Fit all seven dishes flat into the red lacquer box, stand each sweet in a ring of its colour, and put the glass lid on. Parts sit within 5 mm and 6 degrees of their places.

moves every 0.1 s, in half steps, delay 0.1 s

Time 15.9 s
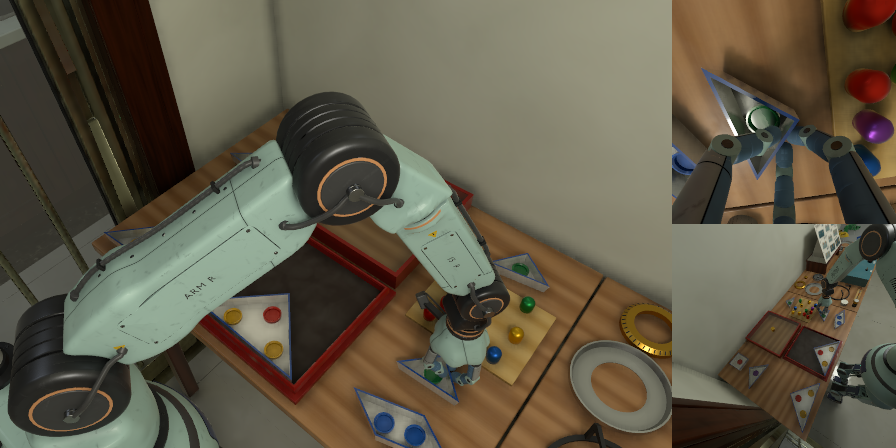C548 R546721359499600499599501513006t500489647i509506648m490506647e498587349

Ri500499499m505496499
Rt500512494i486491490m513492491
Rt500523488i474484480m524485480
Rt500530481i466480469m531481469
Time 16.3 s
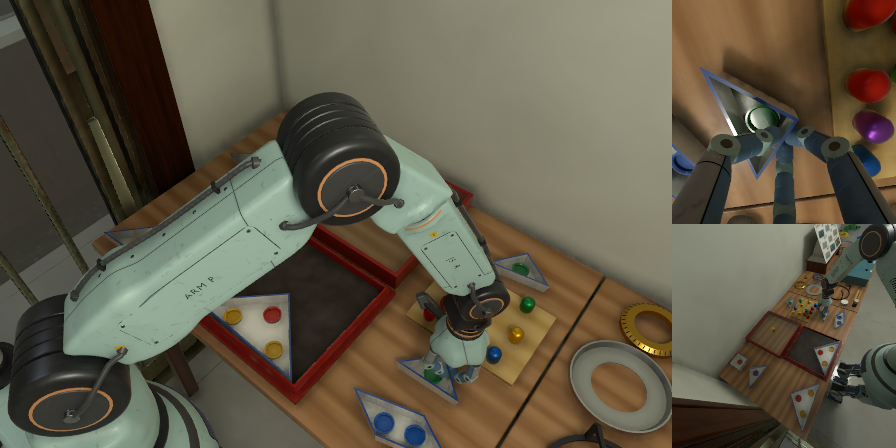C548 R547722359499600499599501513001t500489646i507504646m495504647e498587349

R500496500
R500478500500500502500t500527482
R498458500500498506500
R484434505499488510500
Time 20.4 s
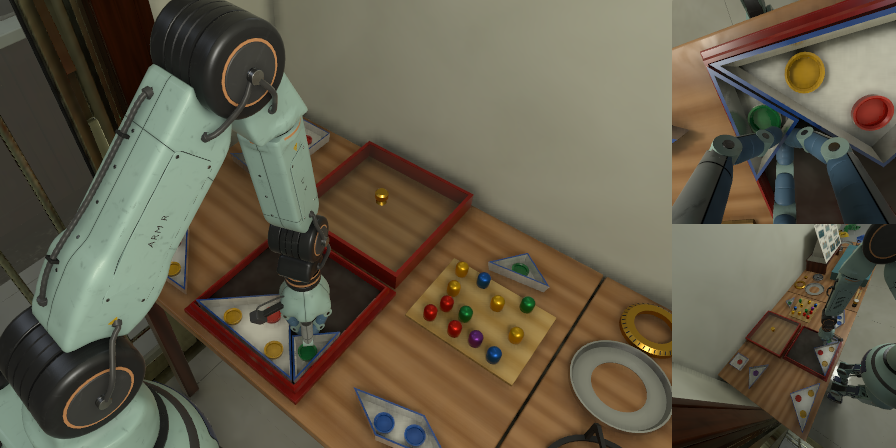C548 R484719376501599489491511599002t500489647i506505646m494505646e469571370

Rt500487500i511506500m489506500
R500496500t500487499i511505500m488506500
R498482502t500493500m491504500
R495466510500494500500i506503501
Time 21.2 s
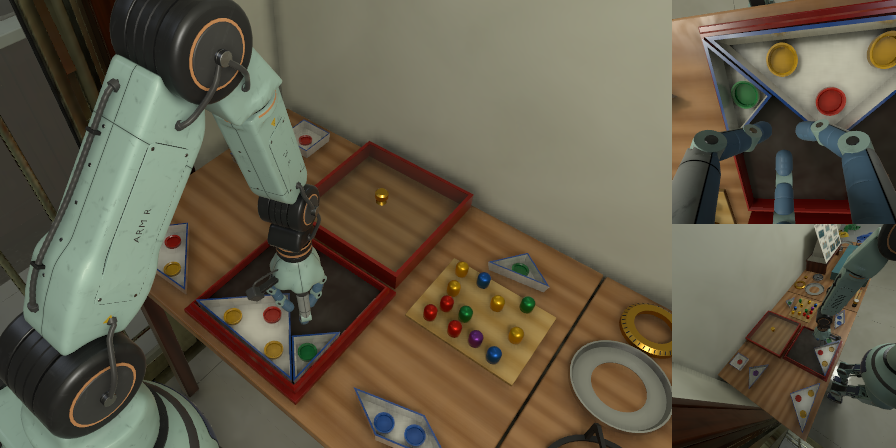C548 R480710387502599490470510595028t500478646i519511646m482511646e462566369

R462498615503434508500
R462500615502434506500
R462502613502434506500
R462502613504434506500
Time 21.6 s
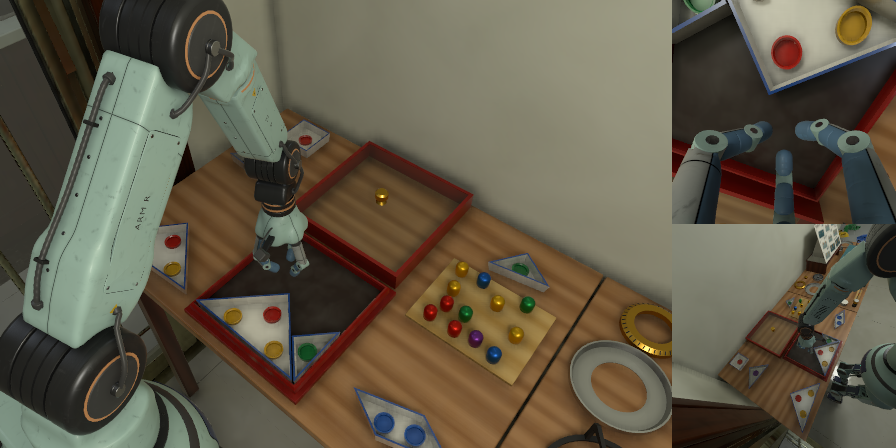C548 R472709412501600491428507569028t500478646i519511646m481511646e455570378

R462500615504434506500
R462500613504436506500
R462500615504434504500
R462500615504434504500
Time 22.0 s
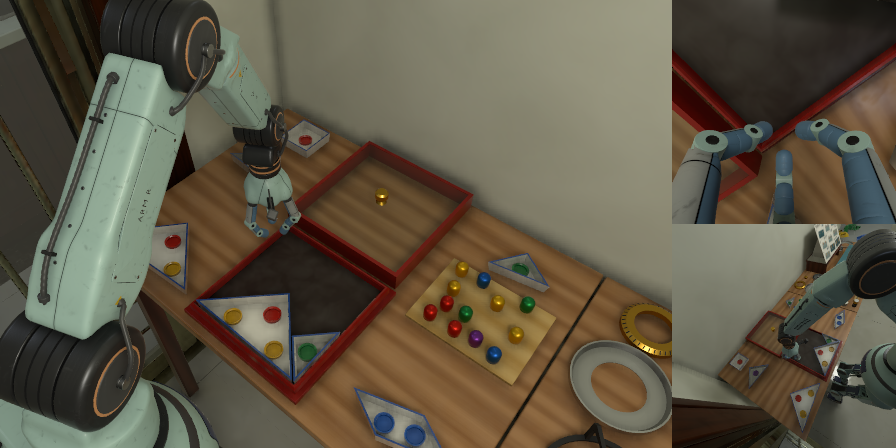C548 R463710437501600494403502526028t500478646i519511646m481511646e450577388

R462500613504434504500
R462500615504434504500
R462500613504434504500
R462502613504434502500
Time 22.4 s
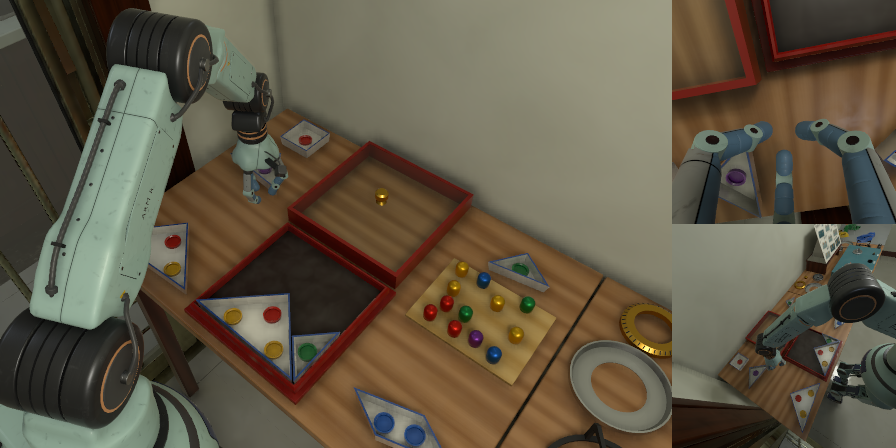C548 R455710462500600496403499476028t500478646i519511646m481511646e445589398

R465504609506438502500
R469506598506444502500
R477512574504458502500
R487518543502476500500
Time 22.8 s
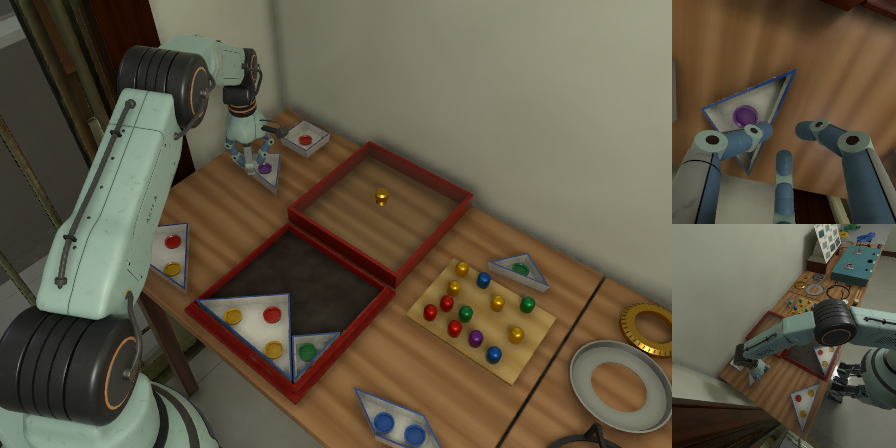C548 R448711485500600498423499437028t500478646i519511646m481511646e439606408

R495514520502488500500
hold
hold
hold
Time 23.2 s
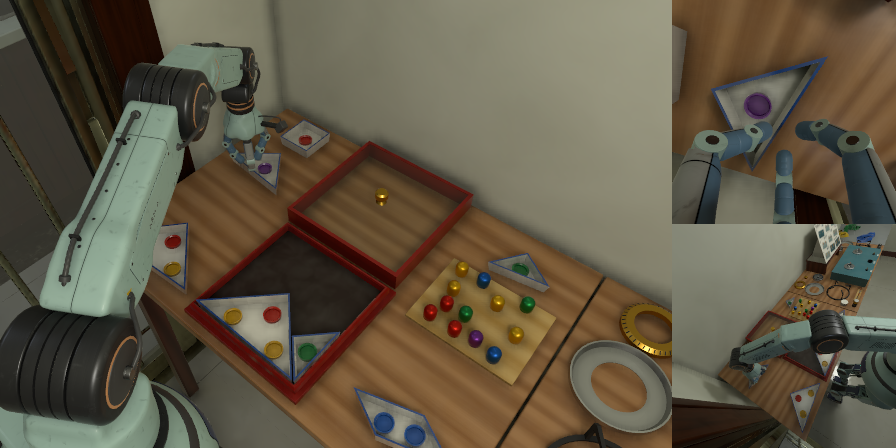C548 R447713489500600499428499430028t500478646i519511646m481511646e438614411

R500512502t500505500i496498500m504498500
R500526502
R500534500t500505500
R500532500t500505500i496498500m504498500
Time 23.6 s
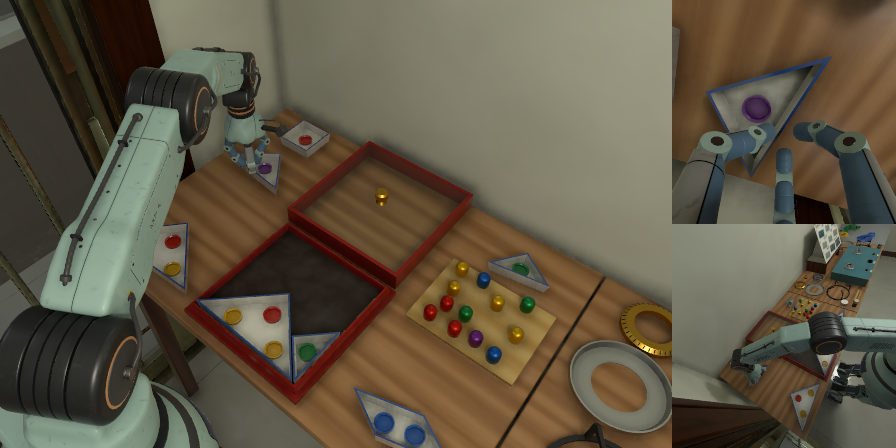C548 R447717489500600499428499431021t500482646i516509646m484509646e438616411

R500526500t500505500i496498500m504498500
R500518500t500505500i496498500m504497500
R500508500t500505500i496498500m504497500
R500502500502500500500t500505500i496498500m504497500
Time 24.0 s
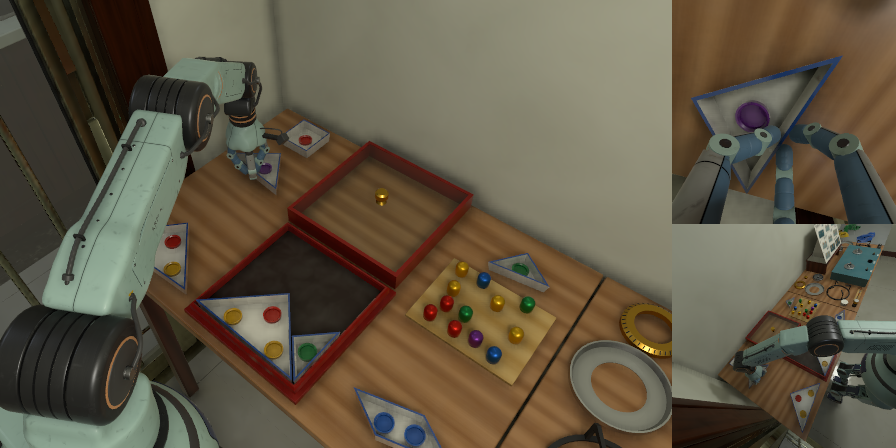C548 R446722489500600499428499431011t500488647i512507646m488507646e438620412

Rt500499500i496498500m504497500
Rt500499500i496497500m505497500
Ri495497499m501499499
Ri495497499
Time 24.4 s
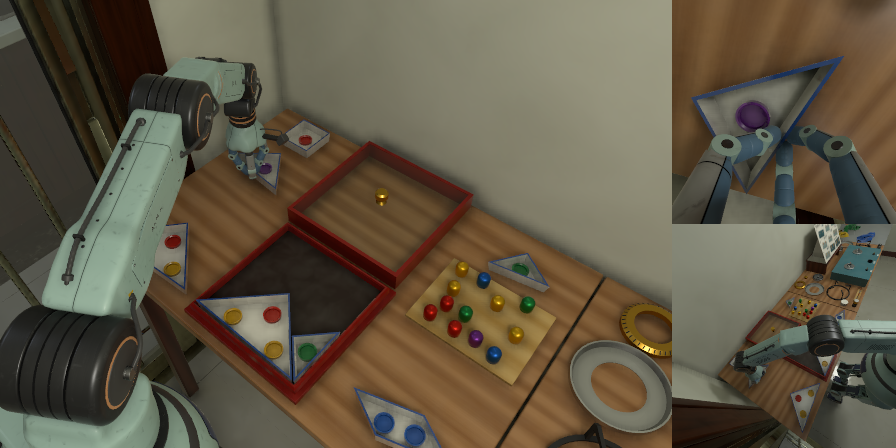C548 R446722489500600500428500431006t500488647i509506647m492505647e438620412

Rt500506497i494496496m507495496
R500500500502502498500t500516491i482489487m520488487
R500498498509502489500t500525484i472483475m530482475
R498488498517500483500t500527481i469482470m532481470
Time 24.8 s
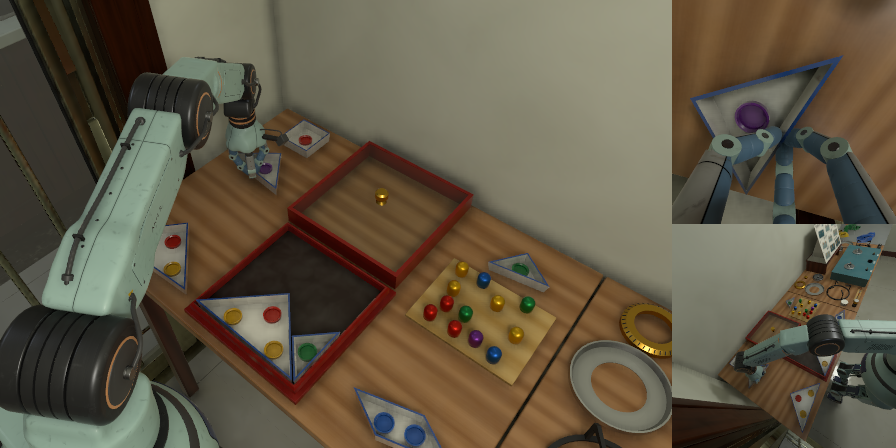C548 R447722489502600501427502431000t500490646i506504646m494504646e438619412

R496470496513498487500i470482471
R500454494m531482471
R513438479500504498500t500526482
R527430458500510500500
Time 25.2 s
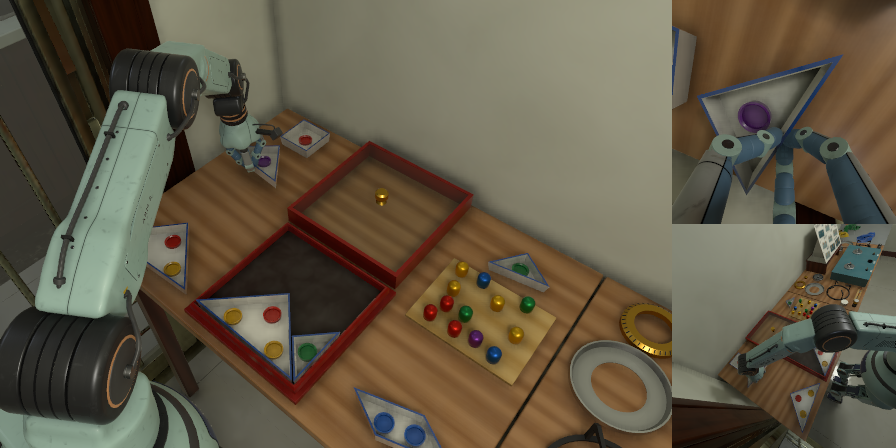C548 R447715488509599508428512431000t500490646i505503645m495504645e436608409

R541446431500516500500
R554470408498522500500
R561486394498524500500
R565496389498524500500
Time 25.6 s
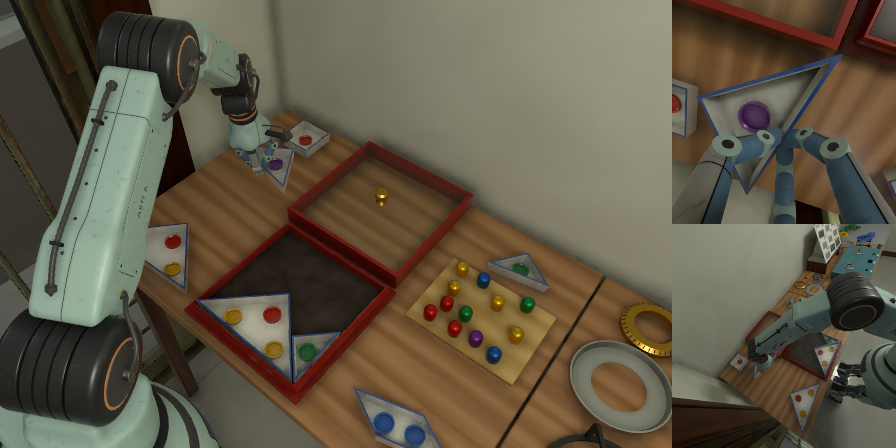C548 R456705471510599507420513442000t500490646i505503645m495504645e440590400

R565500389498524500500
R565500391498524500500
R563500391498524500500
R563500391498524500500
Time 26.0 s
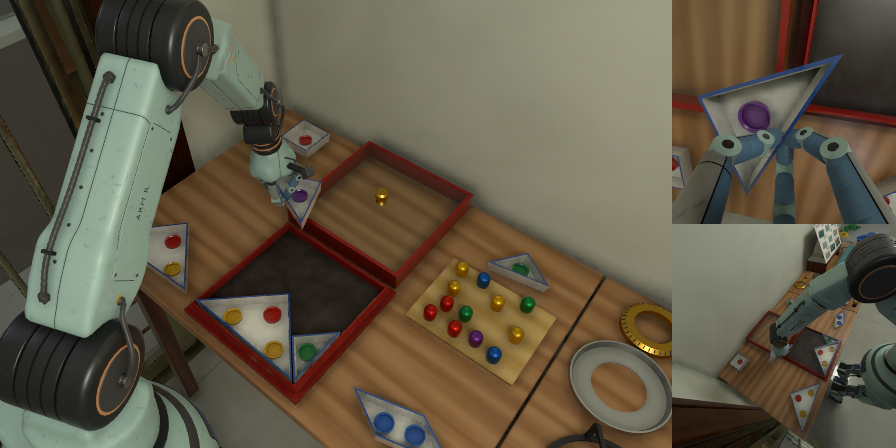C548 R470705447511599505411512457000t500490646i505503645m495504645e448578389

R565498389498524500500
R565498389498524500500
R563500391500524498500
R561500394500524498500
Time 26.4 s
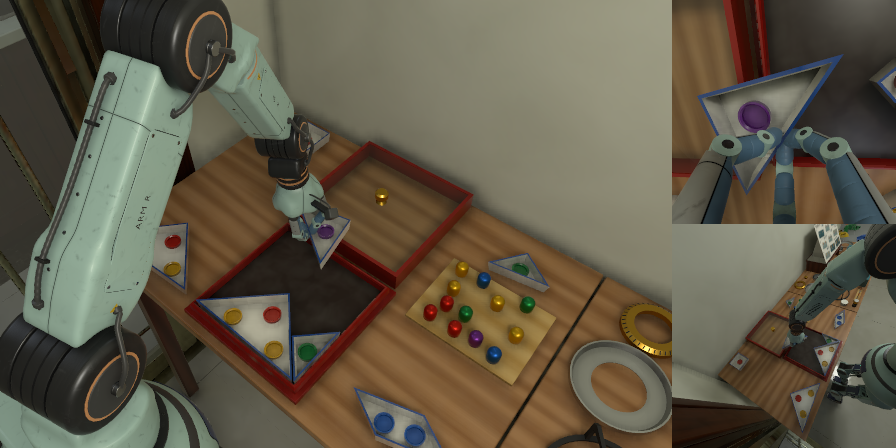C548 R484704423511599503404511474000t500490646i505503645m495504645e455570379

R557504402498522498500
R550510414498520498500
R534518442498514498500
R518522469
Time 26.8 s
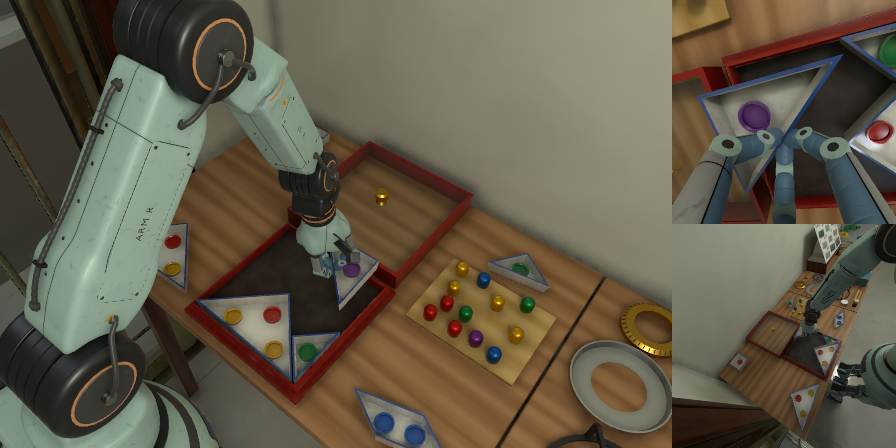C548 R495706403512599502401512489000t500490646i505503645m495504645e462567370

R507516487500502500500
R504506498500502500500
R500500500
hold
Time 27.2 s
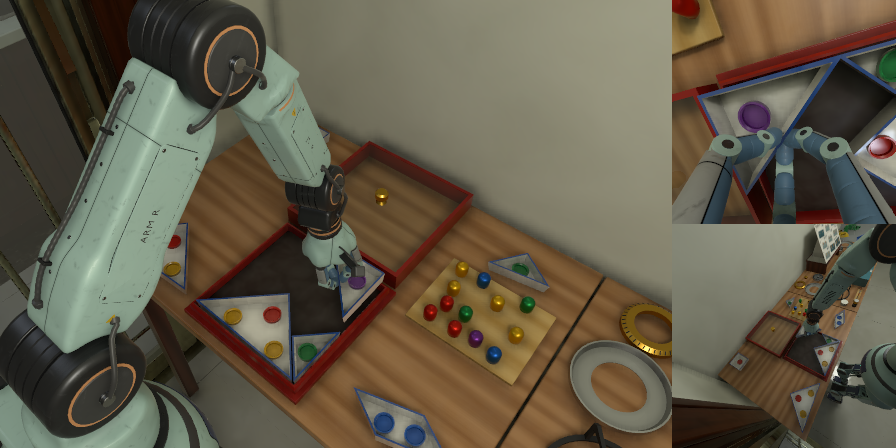C548 R497709400512599501401512491000t500490646i505503645m495504645e465568370

hold
R498508500
R498518500502502500500
R498524500
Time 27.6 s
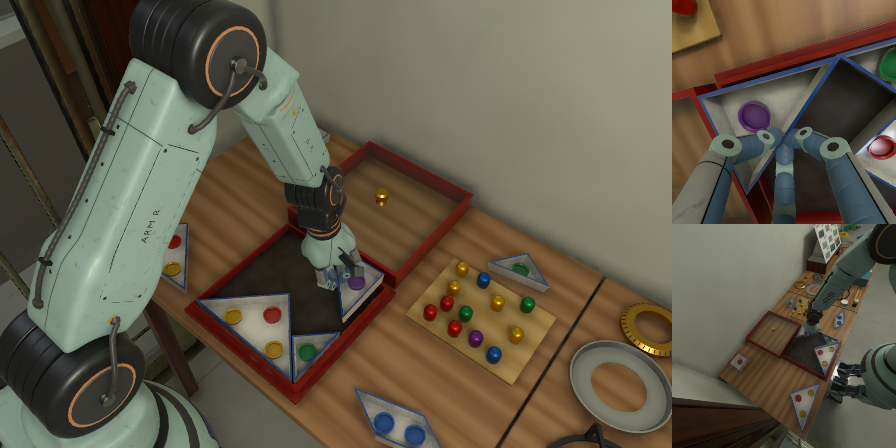C548 R496710400512599501401512491000t500490646i505503645m495504645e465569371

R500526500
R500524500
R502522500
R502518502
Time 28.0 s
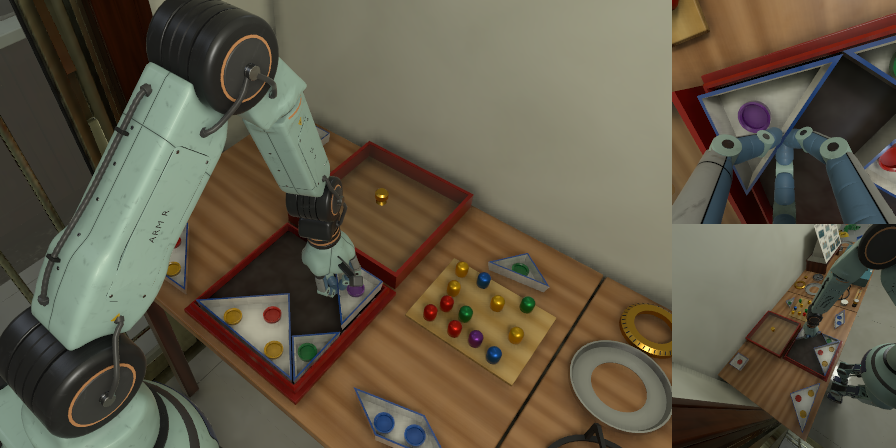C548 R496716400512599502401512492000t500490646i505503645m495504645e467572373

R502516500
R502508500
hold
hold
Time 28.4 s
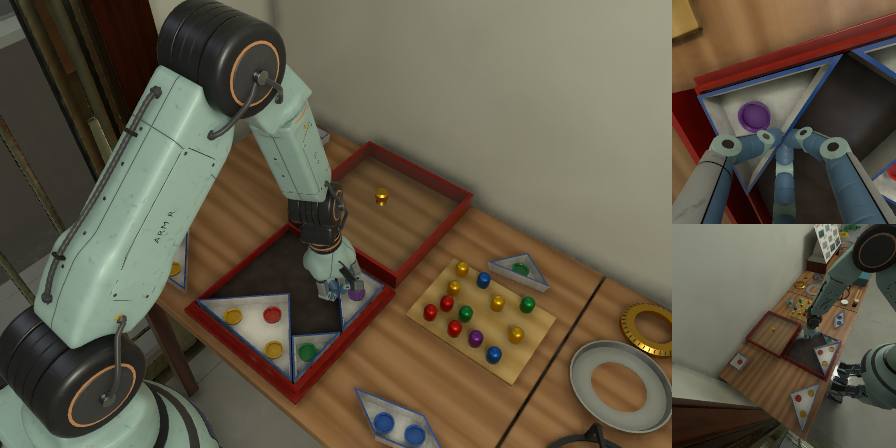C548 R497719400512599502401512492000t500490646i505503645m495504645e469575375

R500502500t500520488i476486480m524485480
Rt500507497i491495495m509495495
Rt500499500i501500500m499500500
R500500500t500497500i503502500m498502500
Rt500496499i504502499m496502499
R500498502t500488499i511506500m489506500
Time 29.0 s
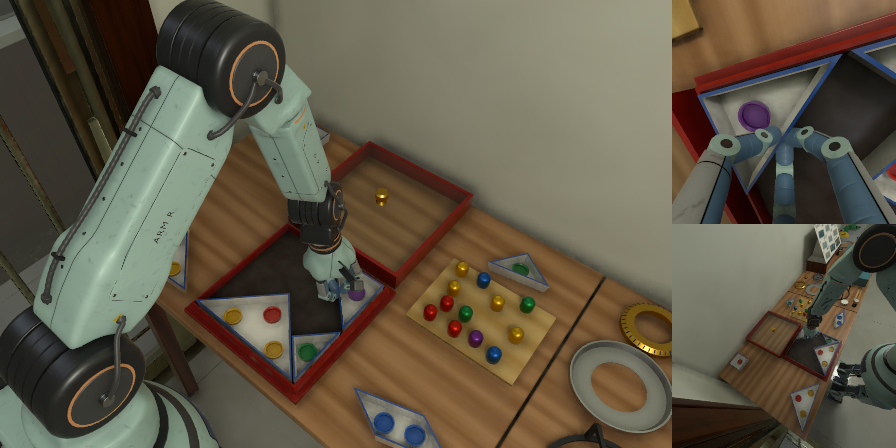C548 R497719400512599502401512492003t500488646i507505646m493505646e469575375

R498480504t500488500m489505501
R495464512498496502500t500494500
R483460541498488502500t500500501i504502501m495502501
R471466574498480502500i502501501
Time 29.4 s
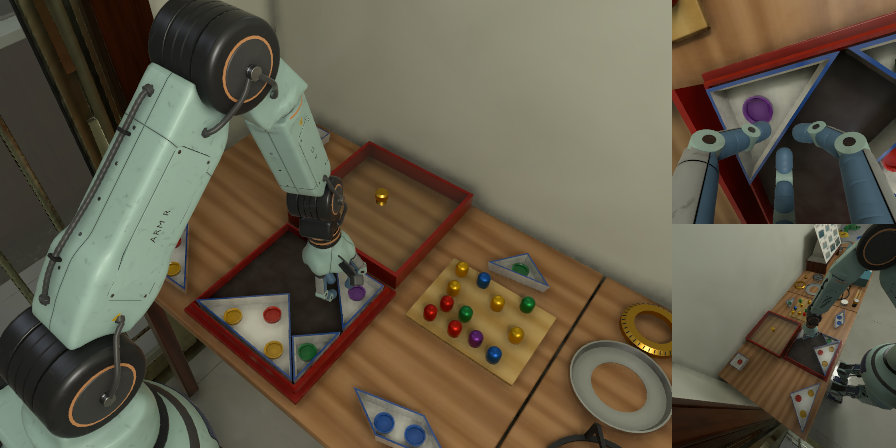C548 R496715402512599501401512491026t500476646i517510646m483510646e467572374

R463478597496474504500
R457492609496472504500
R454498613496470504500i501500500
R454500613496470504500
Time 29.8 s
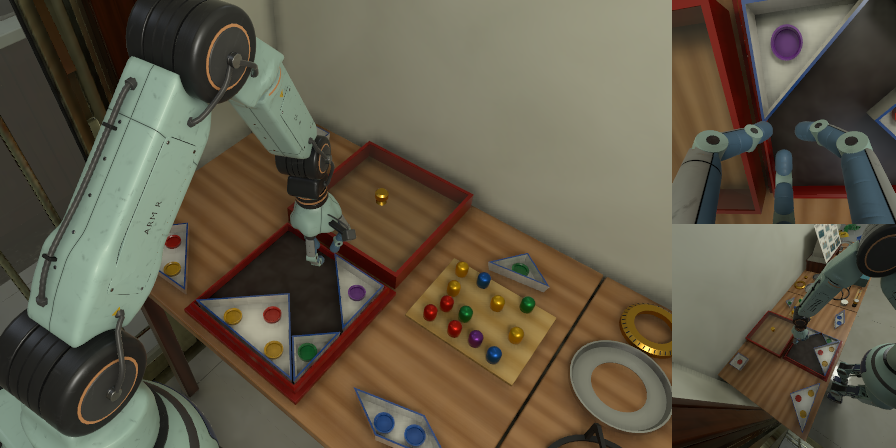C548 R489710421509600501404509473027t500478647i518511647m481511647e460574380

R454500613498470504500
R456500613500470504500
R454500615500470506500
R456502613498470506500
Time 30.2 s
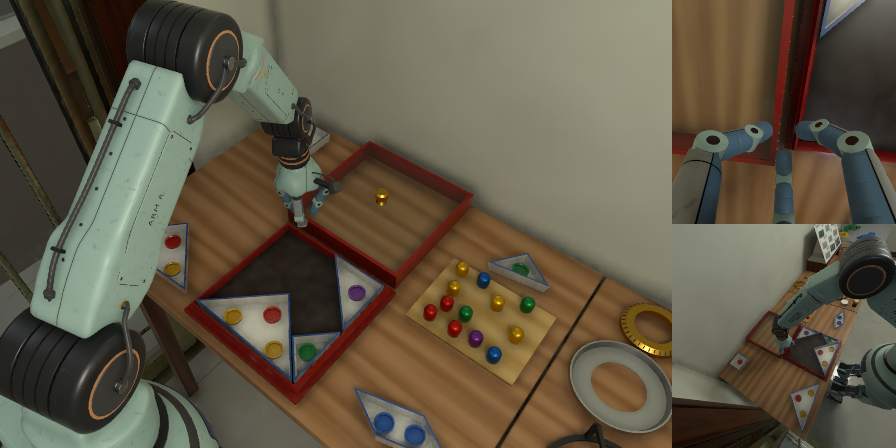C548 R479710446506600500412505452028t500478647i519511647m481511647e455583391

R456502613498470504500
R456500613500470504500
R457502607502472504500
R461506599502474504500
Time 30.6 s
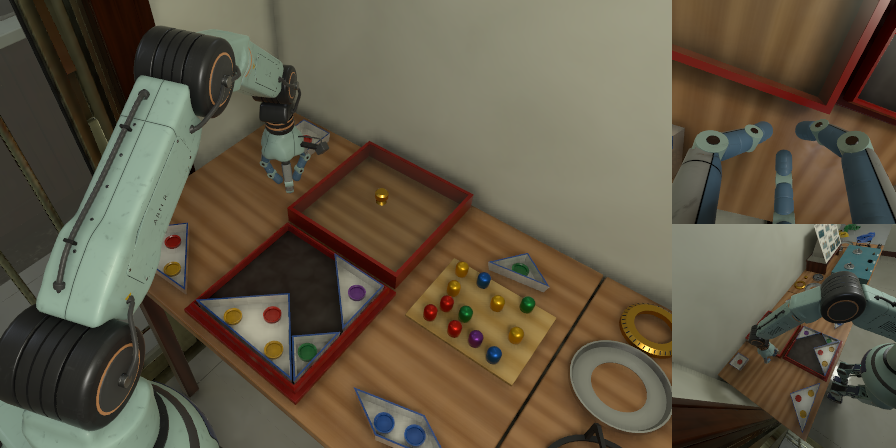C548 R469710471503600499425501433028t500478647i519511647m481511647e450598402

R473512572502480504500
R483516547502488502500
R494512522
R498504506502498500500
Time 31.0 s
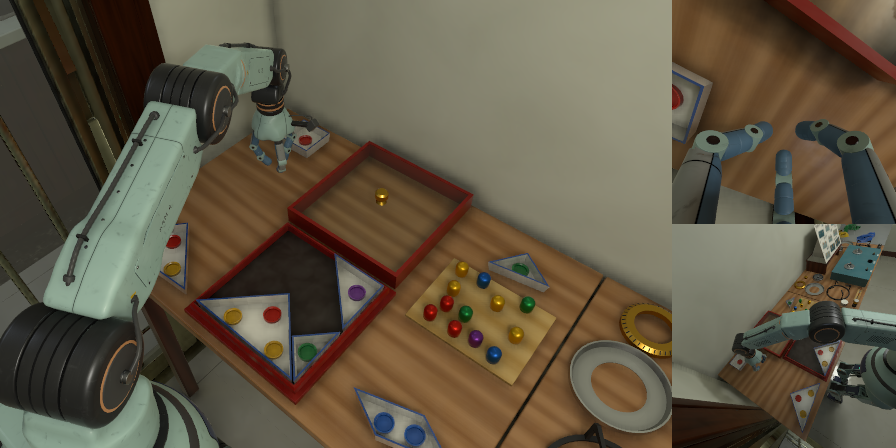C548 R463713487500600499436499423028t500478647i519511647m481511647e446615409

hold
hold
hold
B508504499
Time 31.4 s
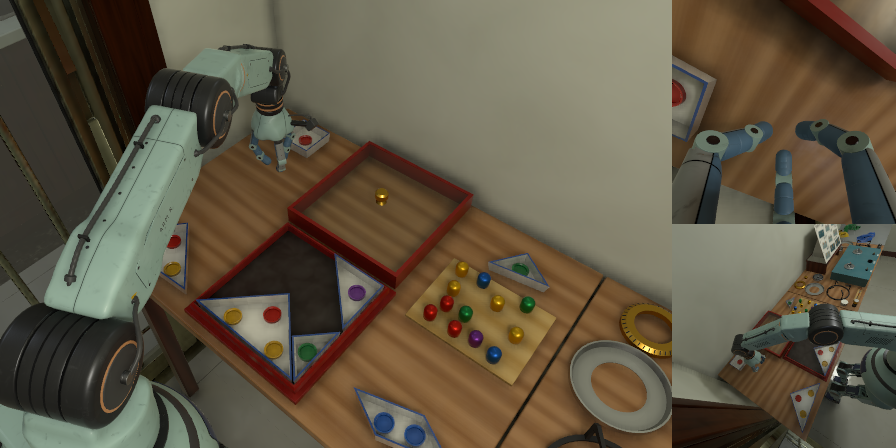C548 R462713488500600500437500422028t500478647i519511647m481511647e446616409

B522511498
B535518497
B542523497
B542523497
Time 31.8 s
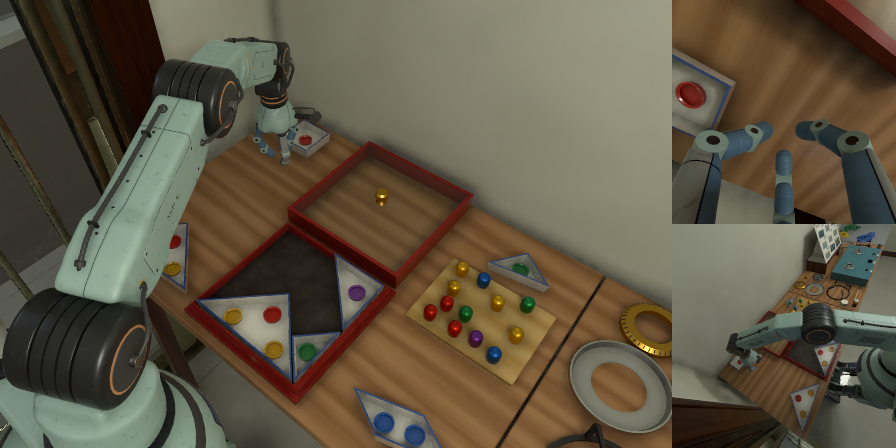C548 R465712496501600500437501423028t500478647i519511647m481511647e448616418

B534518498
B522511498
hold
R500496496500500500500
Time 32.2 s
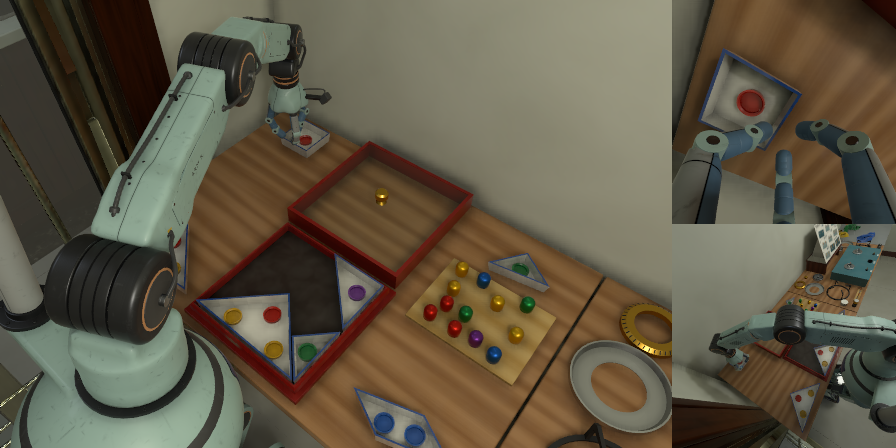C548 R470714513500600499436500423028t500478647i519511647m481511647e452616435

hold
hold
hold
hold
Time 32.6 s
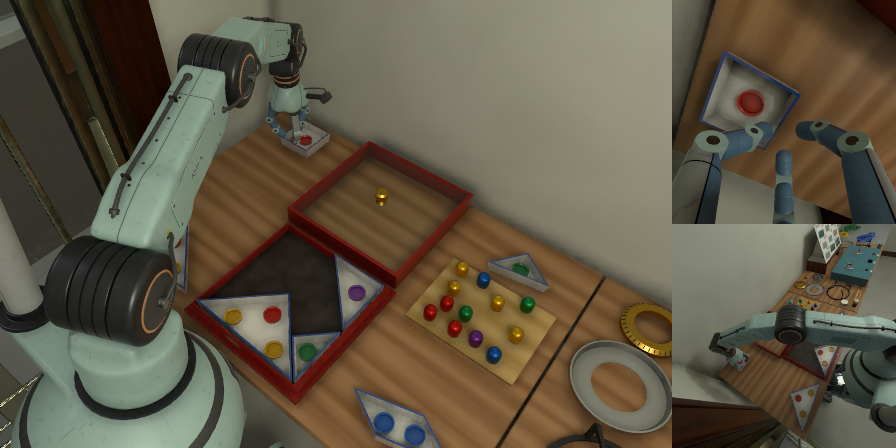C548 R470713512500600499436500423028t500478647i519511647m481511647e452617435

hold
R498512500t500504500i497498500m503498500
R498526502t500505500i496498500m504498500
R498534502t500505500i496498500m504498500
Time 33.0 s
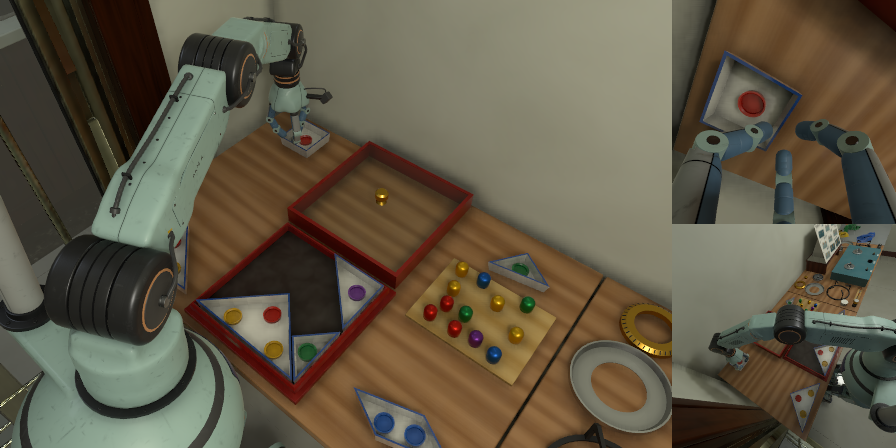C548 R470714513500600499436500423027t500479647i519511647m481511647e452617435

R498534500t500505500i495497500m505498500
R500526500t500505500i495497500m505497500
R500518500t500505500i495497500
Rt500505500i495497500m505497500
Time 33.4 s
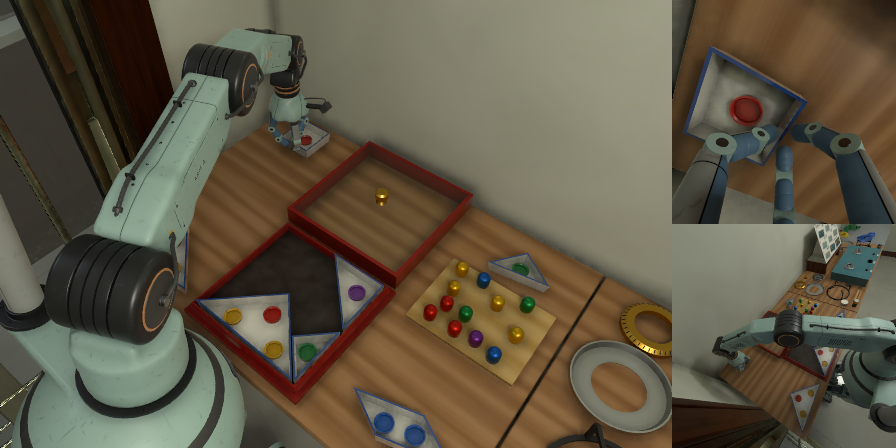C548 R470721513500600499436500423014t500486647i513508647m487508647e452622436

R500502500t500505500i495497500m505497500
Rt500499500i495497500m505497500
Rt500499499i494496499m506497499
Rt500507497i493495496m507495496
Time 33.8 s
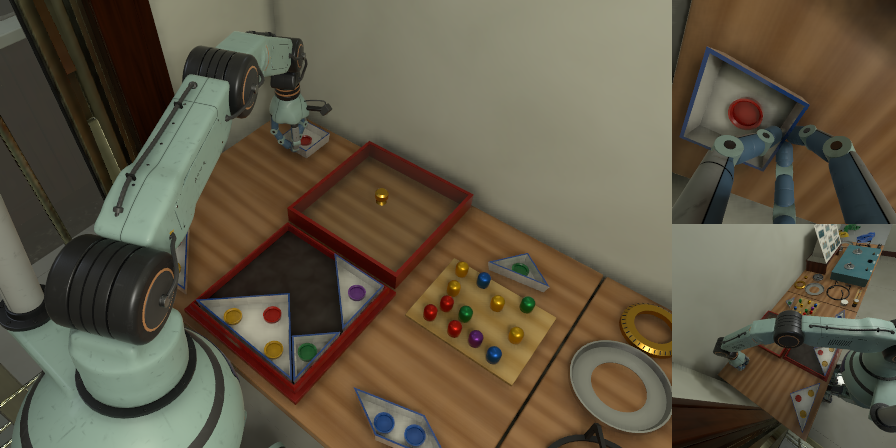C548 R470722513500600499436500423006t500489648i509506648m491506648e452623436

Rt500519491i481489486m519489486
Rt500528484i471483474m529483474
R500496500t500529480i469481469m531481469
R500480500502500498500i469480469
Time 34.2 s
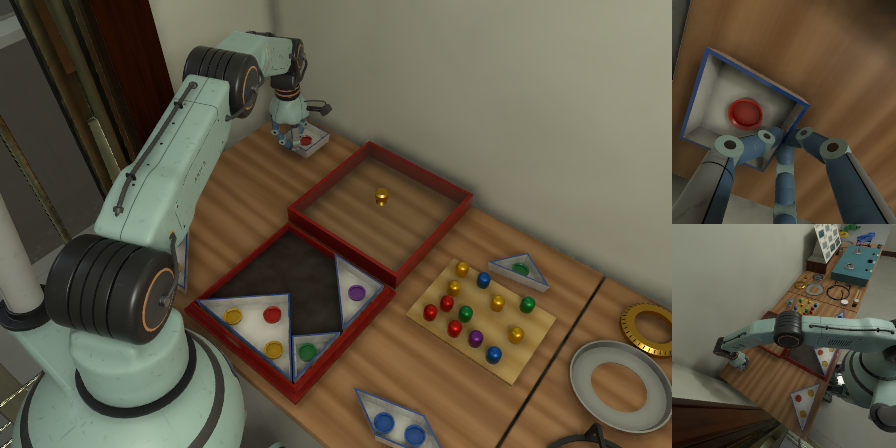C548 R470722513500600499436500423000t500491646i505505646m495505646e452623436

R500460496506502496500t500527481i469481470m530481470
R501438482510510493500m530481471
R504424466511520491500
R508438437508536495500
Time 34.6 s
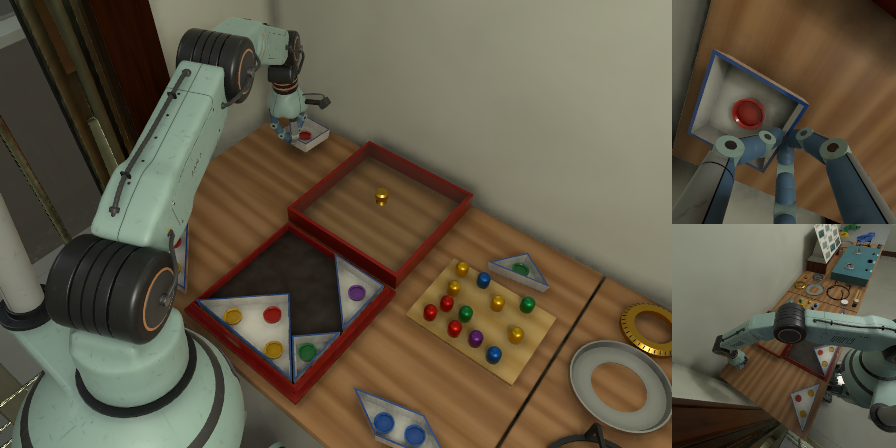C548 R470714512504600504434505425000t500492646i505505646m495505646e451611433

R512462415502550500500
R515484405498556502500
R515494401498560504500
R515498399498560504500
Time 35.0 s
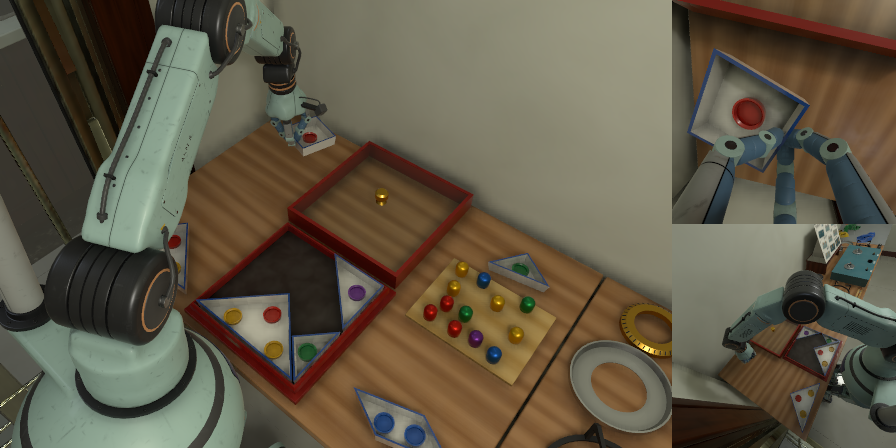C548 R472705495507600505413509452000t500492646i505505646m495505646e452590424

R515500397496560504500
R515500399496560504500
R515500401496560504500
R515500399496562502500
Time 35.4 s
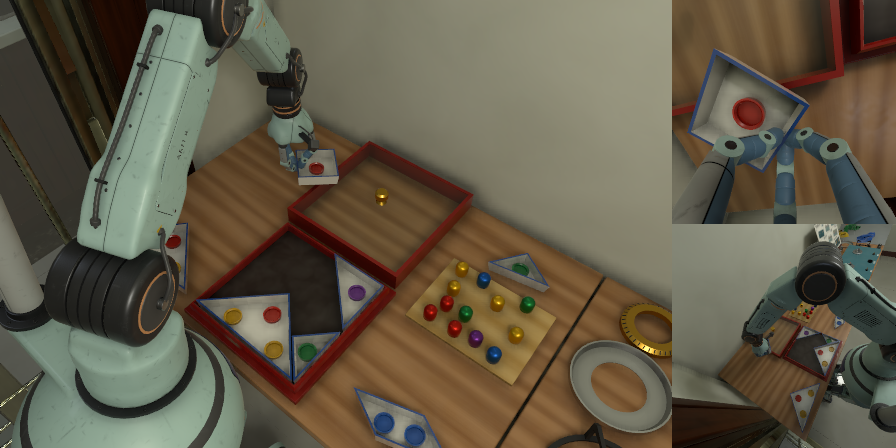C548 R475704473505600502400505495000t500492646i505505646m495505646e455578414

R515500401494560500500
R515500401494560500500
R515500401496560500500
R515498399496560500500
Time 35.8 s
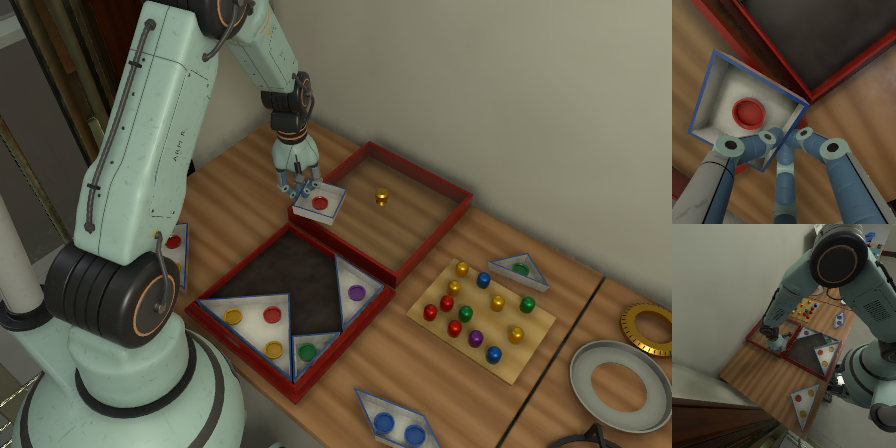C548 R478704451504600497408505540000t500492646i505505646m495505646e458570406

R515498401496560498500
R515500401494560498500
R515500401494560498500
R515500401494560496500
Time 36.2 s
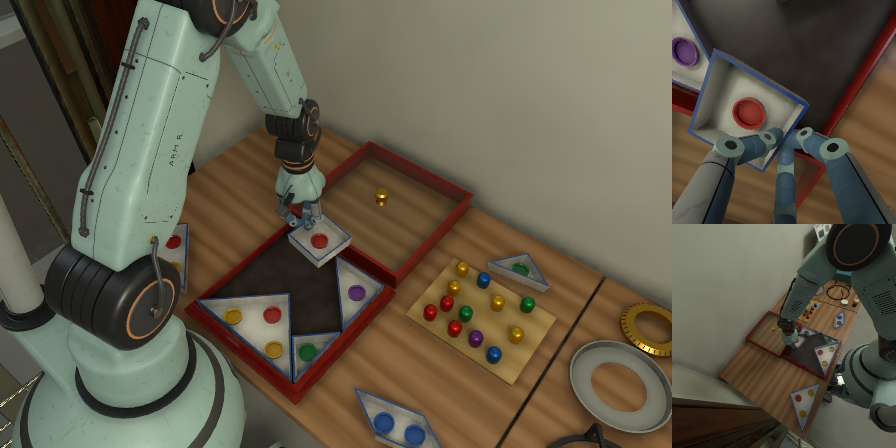C548 R481704429502600494435506576000t500492646i505505646m495505646e461565397

R515500403494558496500
R514504409494554496500
R513508423496546496500
R508518445496534496500
